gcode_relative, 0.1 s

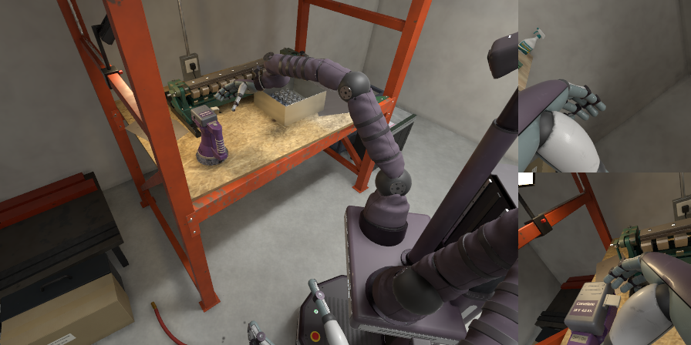R 725 -477 293, 60 60 -53, 70 -71 0, 114, tips 15 -24 137, 21 109 141, 4 109 141, -13 110 136, -28 111 118. L 385 379 415, 73 -68 8, -67 -73 -10, 114, tips 15 24 137, 21 -109 141, 4 -109 141, -13 -110 136, -28 -111 118. Camera 392 591 922, 13 -72 -68, -99 -17 -1

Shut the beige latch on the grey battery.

T1 G91 G1 X1.0 Y1.3 Z-10.0
